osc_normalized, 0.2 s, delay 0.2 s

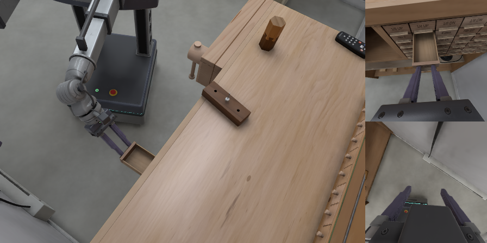R 793 -170 113, 0 0 -100, 0 -100 0, 80. L 772 296 169, 29 58 -76, 89 -45 0, 26. Camera 1091 452 986, -48 2 -88, -11 99 8

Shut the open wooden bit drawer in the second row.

[0.000, 0.001, 0.000, 0.000, 0.000, 0.000, -1.00, 0.075, 0.154, 0.001, 0.000, 0.000, 0.000, 0.34]
